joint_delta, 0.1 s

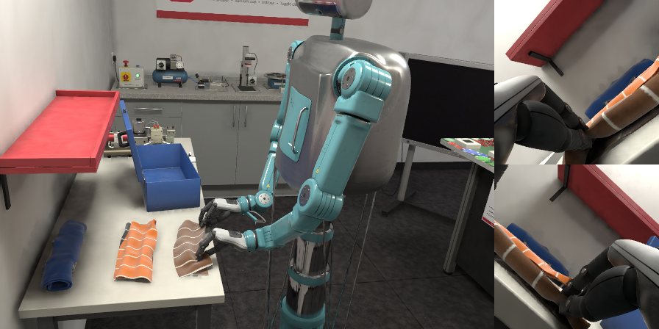R joints 4 15 -67 62 -99 -58 133, 369 -84 27, 72 8 -68, 68 8 73, 0, tips 16 39 126, 23 51 126, 3 49 126. L joints 19 13 -92 56 -71 -77 134, 395 102 29, 75 3 -67, -66 -3 -75, 0, tips 14 -41 126, 19 -52 126, 4 -48 126. Torso joints 539. Base. Camera 512 1192 768, -20 -91 -37, -98 19 6

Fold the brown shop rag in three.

R495502499504499497498500t501522491i497488495m501491495 L498502500505502501497500t503478492i500516494m501508496 B500500500
